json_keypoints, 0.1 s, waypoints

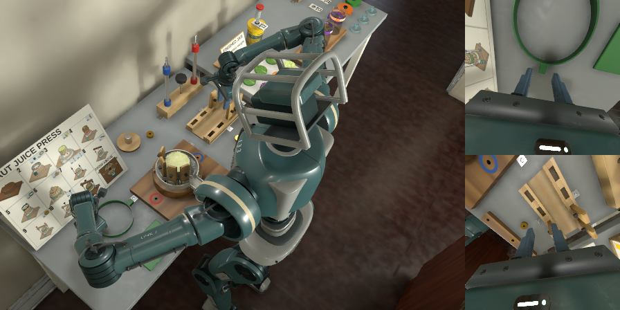R 394 -267 168, 0 0 -100, 91 -42 1, 34. L 428 384 49, 1 0 -100, -100 0 -1, 39. Base. Camera -175 659 1395, 26 -50 -82, -80 -59 11
{"right": {"points": [393.4, -266.5, 288.1, 369.3, -255.8, 167.9, 418.3, -278.2, 168.2]}, "left": {"points": [426.0, 384.0, 168.9, 397.9, 384.1, 48.5, 457.3, 383.9, 49.3]}, "base": [0.0, 0.0, 0.000]}

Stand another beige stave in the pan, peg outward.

{"right": {"points": [390.0, -307.9, 278.6, 363.4, -306.8, 158.6, 417.1, -311.9, 158.7]}, "left": {"points": [425.8, 384.2, 168.9, 398.1, 384.3, 48.5, 456.7, 384.1, 49.3]}, "base": [-0.3, 0.2, -0.001]}
